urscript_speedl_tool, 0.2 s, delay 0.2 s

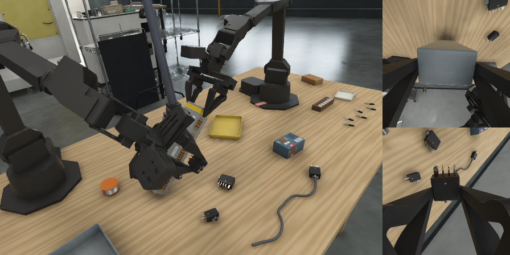R -14 295 353, 65 73 21, 70 -69 20, 31. L -5 276 550, -46 80 -39, 63 -1 -77, 60. Camera 464, -4 52 86, 100 7 0

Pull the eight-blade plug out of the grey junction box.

speedl(in_tool([0.005, -0.028, -0.006, 0.66, 0.22, 0.41]), a=5) # right
rq_move(174) # right
speedl(in_tool([0.117, 0.002, 0.213, 0.02, 0.17, -0.01]), a=5) # left
rq_move(64) # left
